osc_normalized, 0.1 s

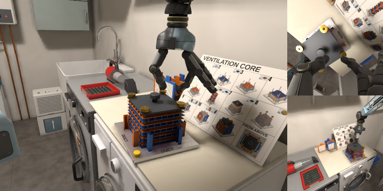R 595 -214 220, 1 0 -100, 40 -92 0, 34, tips 0 -30 176, 30 125 157, 0 28 178, -30 123 159. Base. Camera 91 -519 402, 71 60 -36, 65 -76 3

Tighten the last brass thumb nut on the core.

[-0.011, 0.040, 0.003, -0.002, -0.002, 0.282, 0.55, 0.000, 0.000, 0.000, 0.000, 0.000, 0.000, 0.000, 0.000, 0.000, 0.000, 0.000, 0.000, 0.000, 0.000, 0.000]
